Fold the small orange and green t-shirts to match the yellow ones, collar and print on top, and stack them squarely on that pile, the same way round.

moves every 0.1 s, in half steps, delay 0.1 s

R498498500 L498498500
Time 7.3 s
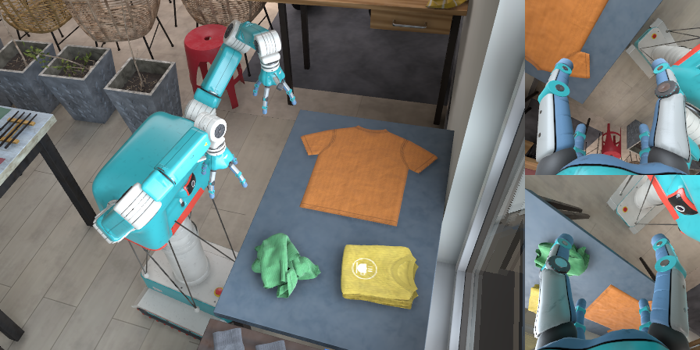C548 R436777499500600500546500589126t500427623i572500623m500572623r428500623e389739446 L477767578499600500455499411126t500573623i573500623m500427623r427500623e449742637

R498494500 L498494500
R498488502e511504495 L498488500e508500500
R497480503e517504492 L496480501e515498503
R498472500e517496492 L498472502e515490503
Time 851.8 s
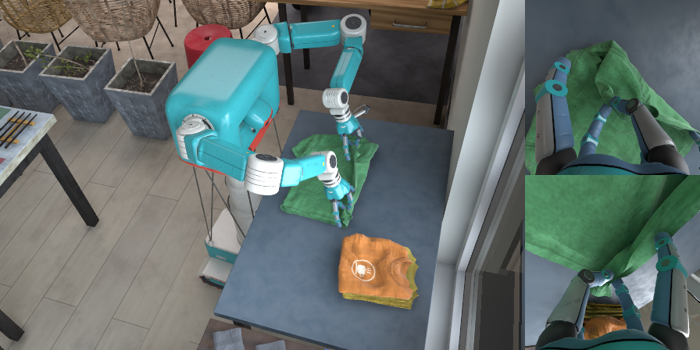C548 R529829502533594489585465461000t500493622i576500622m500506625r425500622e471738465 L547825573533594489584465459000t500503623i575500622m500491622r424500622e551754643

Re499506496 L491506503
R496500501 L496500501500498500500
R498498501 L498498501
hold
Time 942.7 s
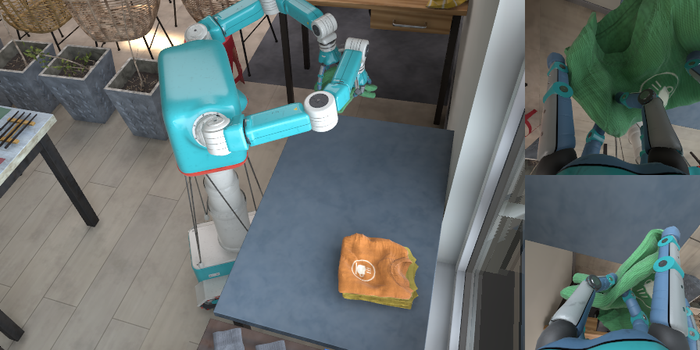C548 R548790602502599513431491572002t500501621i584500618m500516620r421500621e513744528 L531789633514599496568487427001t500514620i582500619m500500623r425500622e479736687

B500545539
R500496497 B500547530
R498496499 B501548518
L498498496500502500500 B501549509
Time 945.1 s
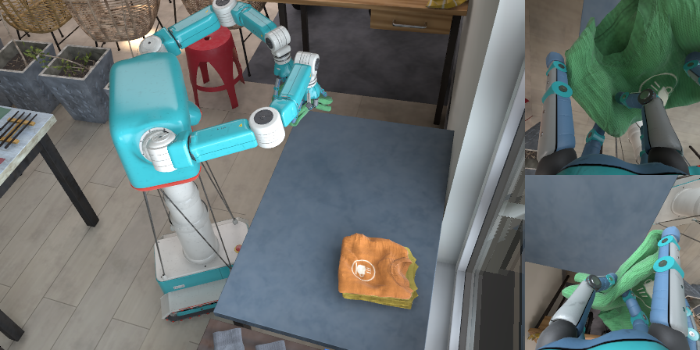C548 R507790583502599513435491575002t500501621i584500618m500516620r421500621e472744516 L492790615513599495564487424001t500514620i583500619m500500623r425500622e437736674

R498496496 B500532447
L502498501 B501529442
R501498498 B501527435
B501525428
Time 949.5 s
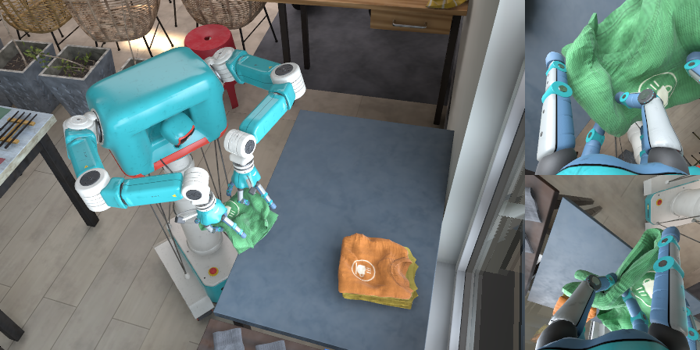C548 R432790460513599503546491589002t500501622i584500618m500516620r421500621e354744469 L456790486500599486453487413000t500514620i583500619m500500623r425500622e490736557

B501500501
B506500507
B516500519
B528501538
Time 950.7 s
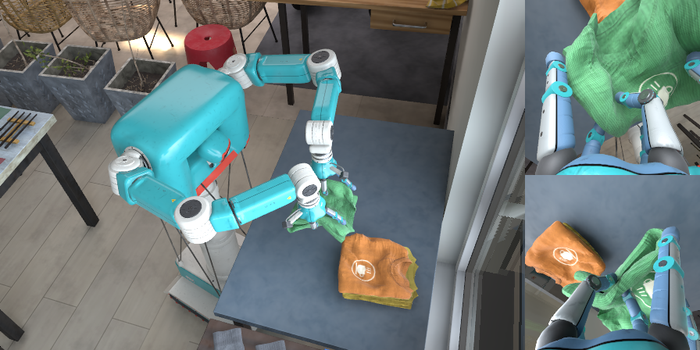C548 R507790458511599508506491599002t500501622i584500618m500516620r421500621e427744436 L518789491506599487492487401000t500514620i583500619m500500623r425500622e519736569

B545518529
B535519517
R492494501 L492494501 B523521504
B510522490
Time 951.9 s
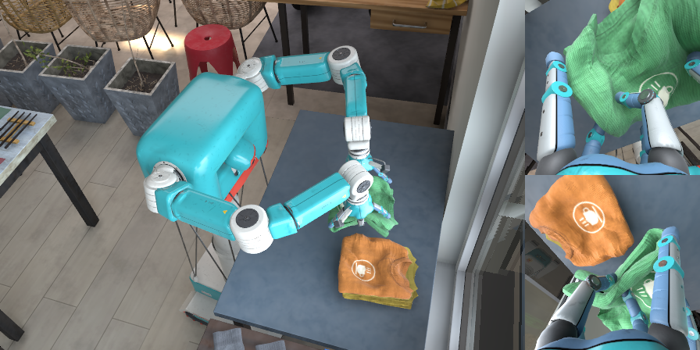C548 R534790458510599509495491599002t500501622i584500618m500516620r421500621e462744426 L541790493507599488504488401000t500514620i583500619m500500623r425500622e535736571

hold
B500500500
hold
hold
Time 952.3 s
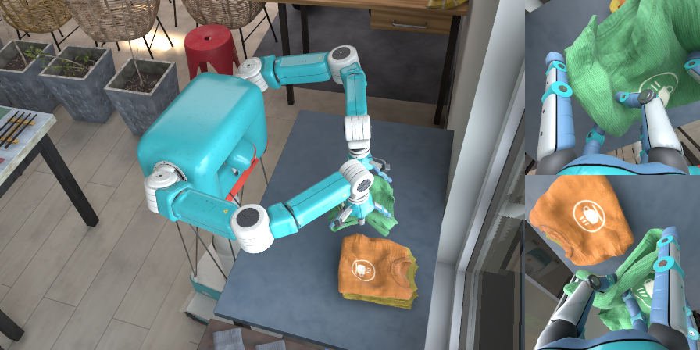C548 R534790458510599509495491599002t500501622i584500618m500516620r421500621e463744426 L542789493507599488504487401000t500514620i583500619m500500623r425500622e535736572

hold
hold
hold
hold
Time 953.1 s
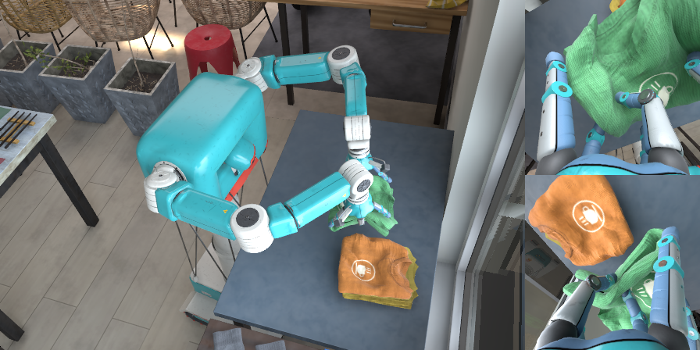C548 R534790459510599509495491599002t500501622i584500618m500516620r421500621e463744426 L541790493507599488504487401000t500514620i583500619m500500623r425500622e535736572

hold
hold
hold
B500500493
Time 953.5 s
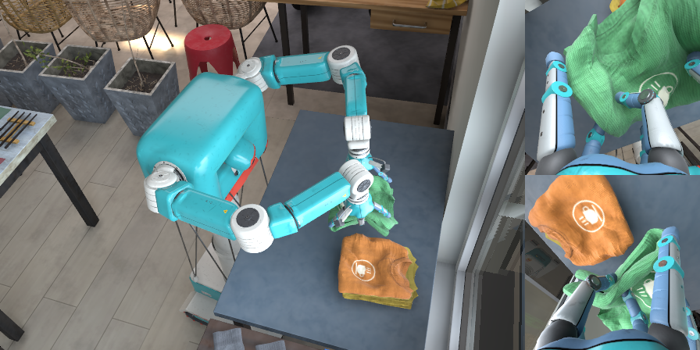C548 R534790459510599509495491599002t500501622i584500618m500516620r421500621e463744426 L541790493507599488504487401000t500514620i583500619m500500623r425500622e535736572

B500500483
B500500475
B500499480
hold
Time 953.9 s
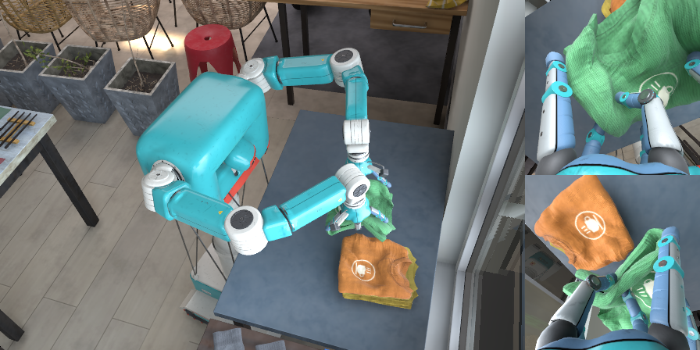C548 R531790454510599509499491600002t500501622i584500618m500516620r421500621e459744425 L540790488507599487499487401000t500514620i583500619m500500623r425500622e536736568

hold
hold
hold
hold
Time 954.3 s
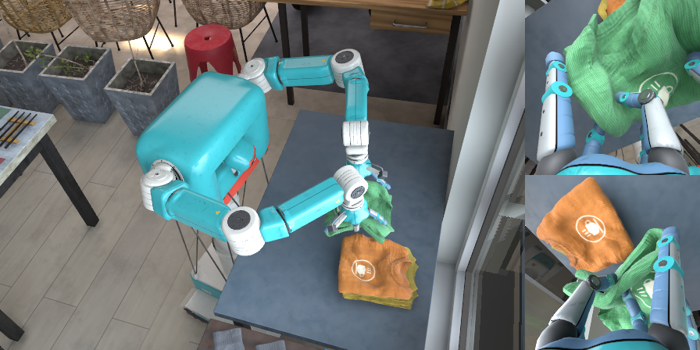C548 R530790454510599509500491600002t500501622i584500618m500516620r421500621e457744425 L539790488507599487499487401000t500514620i583500619m500500623r425500622e537736566

hold
hold
B500500500
L500496500
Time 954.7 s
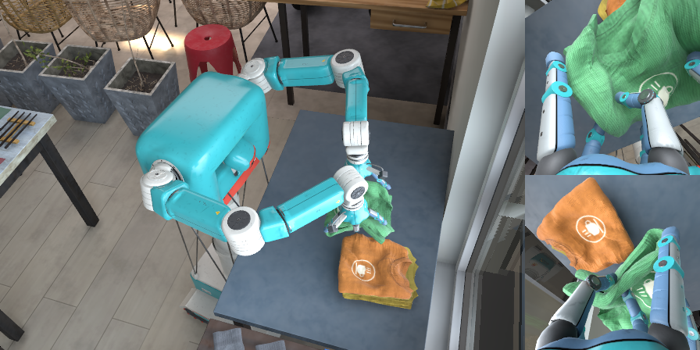C548 R530790454510599509500491600002t500501622i584500618m500516620r421500621e457744425 L539790488507599487499487401000t500514620i583500619m500500623r425500622e537736566

R503496495 L501496494
R507498491 L504498487
R512498482500498498500 L509498480500498498500
R515498476 L514498474
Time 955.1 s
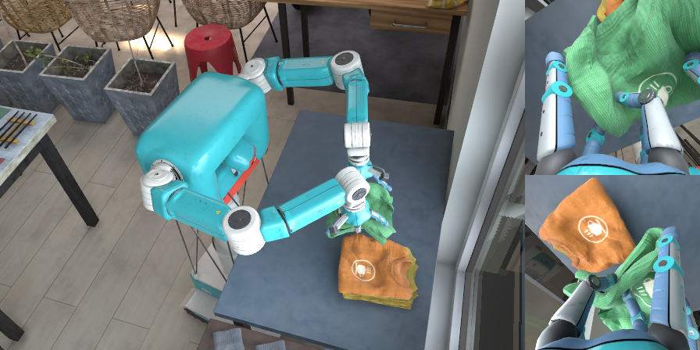C548 R531790452510599509500491600002t500501622i584500618m500516620r421500621e458744425 L540790486507599487499488401000t500514620i583500619m500500623r425500622e537736565

R518500471500498498500 L516500469499498496500
R519502467499498496500 L517502467
R519502465499498496500 L517502465499498496500
R519504465499498496500 L517502465
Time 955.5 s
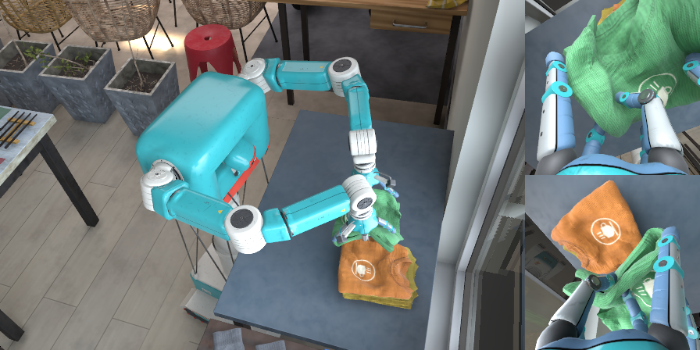C548 R536791445512599509498492600002t500501622i584500618m500516620r421500621e459745427 L544791479509599488500488401000t500514620i583500619m500500623r425500622e534738558

R519506467 L515504465497498496500
R518506469498498498500 L515506467
R516506469497498496500 L514506468499498496500
R515506467499498496500 L514506468499498496500
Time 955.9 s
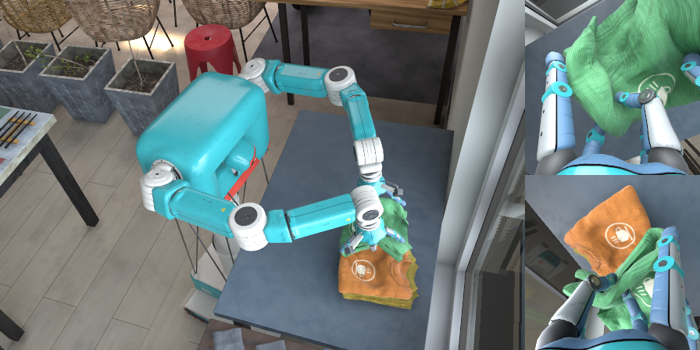C548 R540793438513599508496492600002t500501622i584500618m500516620r421500621e461747430 L548792472511599487501487401000t500514620i583500619m500500623r425500622e530740550

R513508466499498496500 L512508468
R514512470 L512512470499498496500
R514518470499498496500 L510518470499498496500
R512520472499498496500 L510520470497498496500
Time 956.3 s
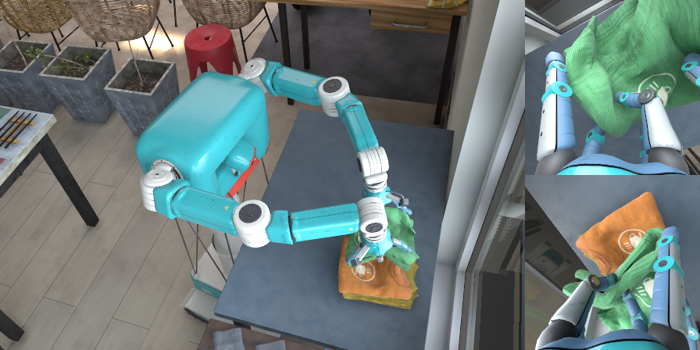C548 R544796431516598508495493600002t500501622i584500618m500516620r421500621e463748433 L551795465513598487502487401000t500514620i583500619m500500623r425500622e525742542

R508520475 L508520475497498496500
R507518481498498498500 L507516479
R506512485 L504512483500500498500
R502506488500500498500 L500508488500500498500
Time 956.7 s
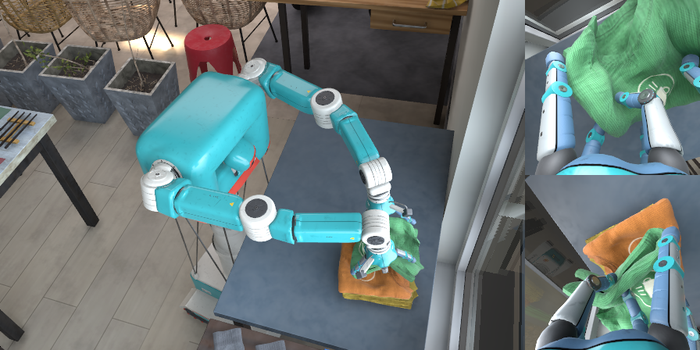C548 R546800425517598508493493600002t500501622i584500618m500516620r421500621e466751439 L553800459515598487503486401000t500514620i583500619m500500623r425500622e518747534

R499502496500500498500
hold
hold
hold
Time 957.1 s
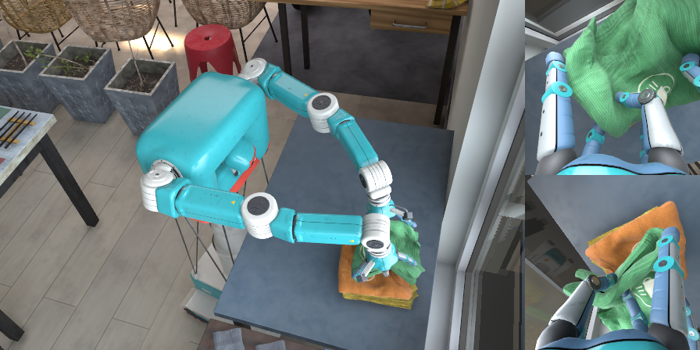C548 R546801424518598508493493600002t500501622i584500618m500516620r421500621e467751441 L553801458515598487503486401000t500514620i583500619m500500623r425500622e516748531

hold
hold
hold
hold
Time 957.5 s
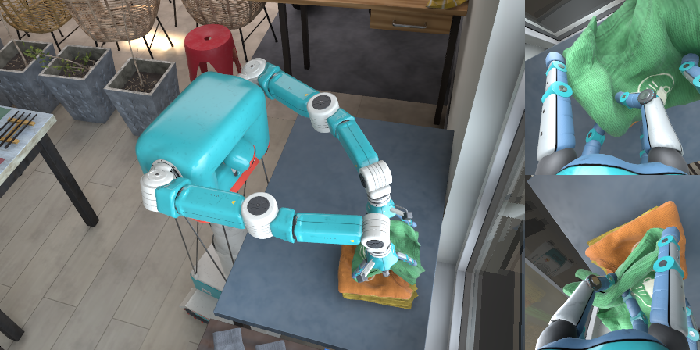C548 R546801424518598508493493600002t500501622i584500618m500516620r421500621e467751441 L553801458516598487503486401000t500514620i583500619m500500623r425500622e516748532

hold
hold
R498498500 L500500500
R498502500 L500502500
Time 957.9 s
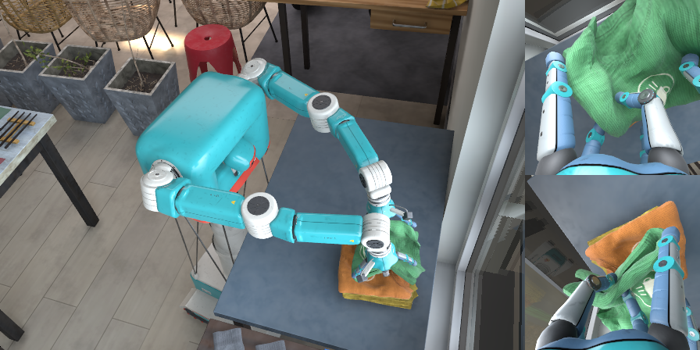C548 R546801424518598508493493600002t500501622i584500618m500516620r421500621e467751441 L553801458516598486503486401000t500514620i583500619m500500623r425500622e516748532

R498506500 L498506500
R496508501502502500500 L498508500
R496512503 L498512500500502498500
R494512501 L496514501
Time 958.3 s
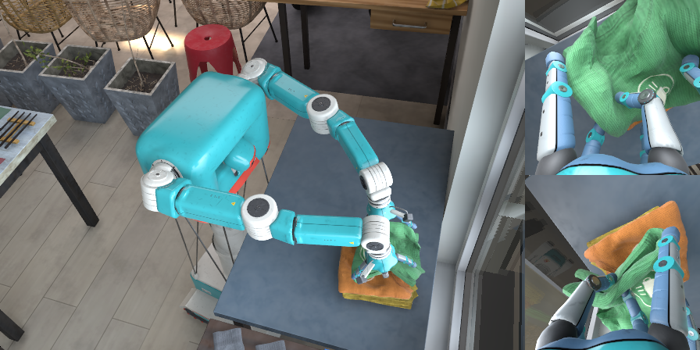C548 R546804424518598508494493600002t500501622i584500618m500516620r421500621e467752441 L554803458516598486503486401000t500514620i583500619m500500623r425500622e515749531

R494512501 L496514503
R494514499 L494514503
R492514501 L492514501
R492512503 L492514501
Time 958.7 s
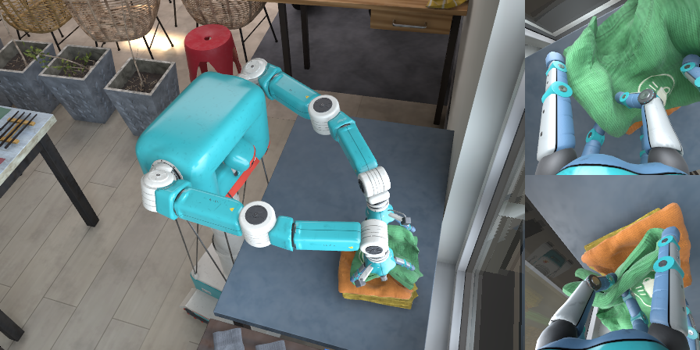C548 R545807424518598508494493600002t500501622i584500618m500516620r421500621e465755437 L553807458516598486502486401000t500514620i583500619m500500623r425500622e516751532

R490512501500502500500 L490512503
R488512502 L490512503
R490512501 L491512505
R490514501 L490514503500502502500
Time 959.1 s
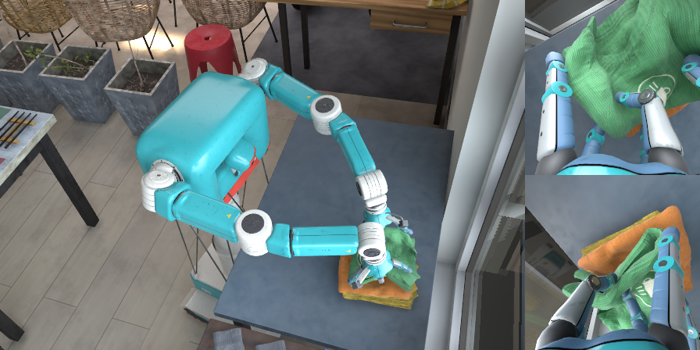C548 R544811424518598508495493600002t500501622i584500618m500516620r421500621e463757432 L552810458516598486502486401000t500514620i583500619m500500623r425500622e518752533

R492512501 L492514503
R492512501 L492512501
R494512501 L492510501
R494510501500500502500 L494510503500498502500
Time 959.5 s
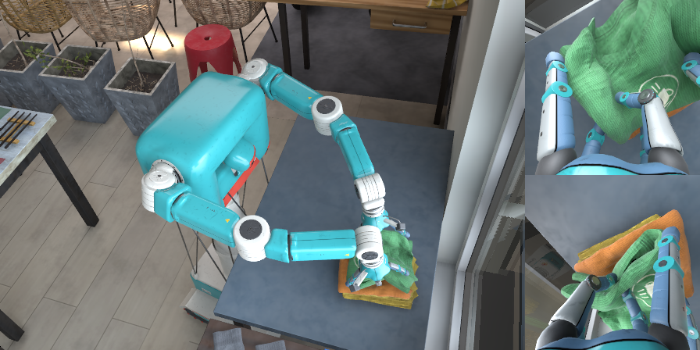C548 R542814424518598508495493600002t500501622i584500618m500516620r421500621e461759429 L550814459515598486501486401000t500514620i583500619m500500623r425500622e519754534

R496506503 L496508503
R496504503 L496504503500500502500
hold
R498498500 L498498500
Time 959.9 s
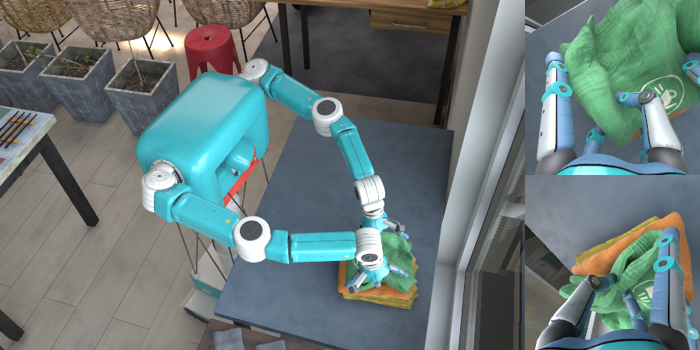C548 R542816424517598508495492600002t500501622i584500618m500516620r421500621e461760429 L550816459514598487502486401000t500514620i583500619m500500623r425500622e519755534

hold
hold
hold
hold
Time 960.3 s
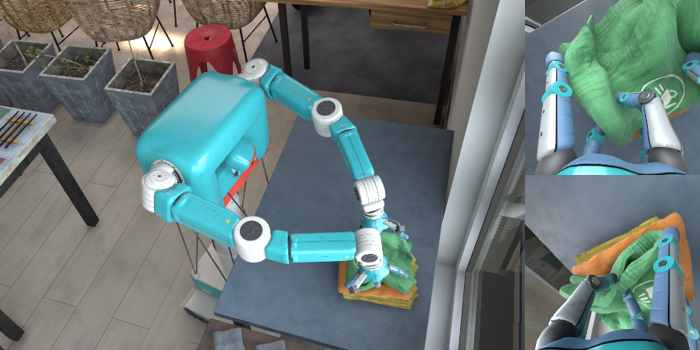C548 R542816424517598508495492600002t500501622i584500618m500516620r421500621e461760429 L550816459514598487502486401000t500514620i583500619m500500623r425500622e518755534

hold
hold
hold
hold
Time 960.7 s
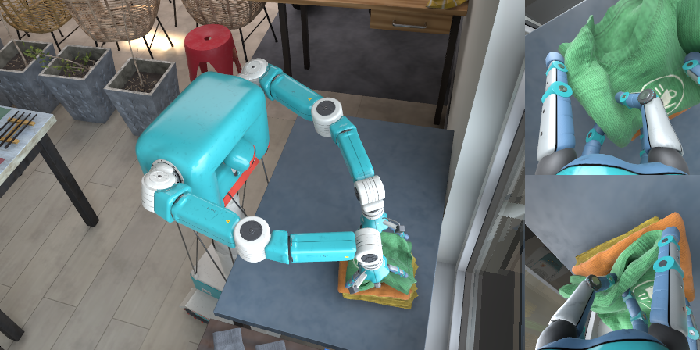C548 R542816424517598508495492600002t500501622i584500618m500516620r421500621e461760429 L550816459514598487502486401000t500514620i583500619m500500623r425500622e518755534

hold
hold
hold
hold
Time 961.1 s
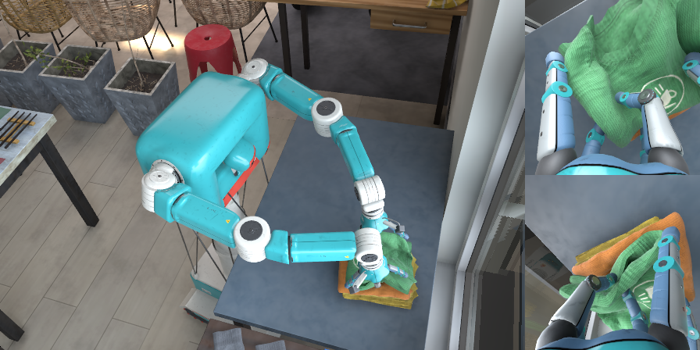C548 R542816424517598508495492600002t500501622i584500618m500516620r421500621e461760429 L550816459514598487502486401000t500514620i583500619m500500623r425500622e518755534

hold
hold
hold
R498498498498498502500t500525476m500465473 L499498504t500476483i502500498m500536458
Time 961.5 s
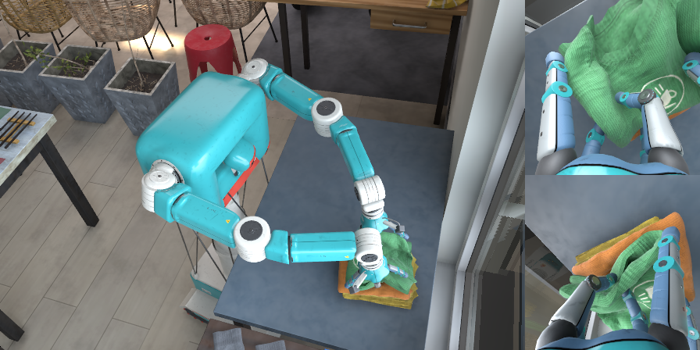C548 R542816424517598508495492600002t500501622i584500618m500516620r421500621e461760429 L550816459514598487502486401000t500514620i583500619m500500623r425500622e518755534

Rt500512488i504500497m500476485r495500497 L497498508t500486491i504500497m500523477r494500497
R498498498t500488499i509500493m500500499r490500494 L499498508t500505500i510500493m500495494r486500492
R497498494t500468502i508500494m500517503r485500489 L499498506t500519503i510500493m500469500r486500491
R497498492t500469501m500522504r488500491 L499498506t500522504m500465500r489500493
